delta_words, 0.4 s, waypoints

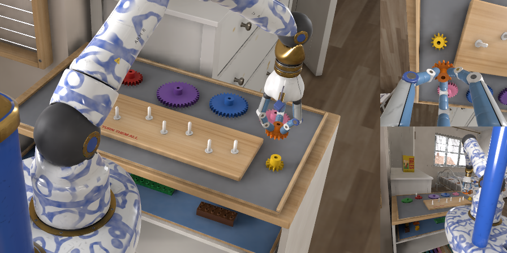R 248 879 1175, 0 100 1, -71 -1 70, 17, tips 0 -17 146, 13 8 146, -15 9 147. Base. Camera 963, 3 61 80, 100 -5 0

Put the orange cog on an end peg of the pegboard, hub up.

R left 81 up 17 near 27 tipnear 1 cw 4 close 15t500516492i482488488m520488487 B500500500
